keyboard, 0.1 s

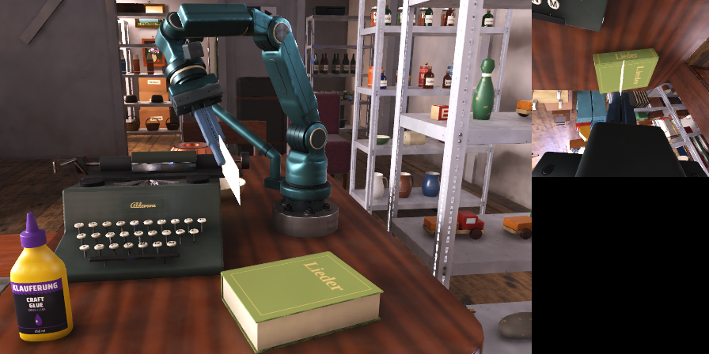R -69 150 696, 41 81 -41, 90 -27 35, 0. Camera 362, 0 26 97, 100 0 0

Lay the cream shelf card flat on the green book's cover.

> d9 f6 s10 i3 e3 l5
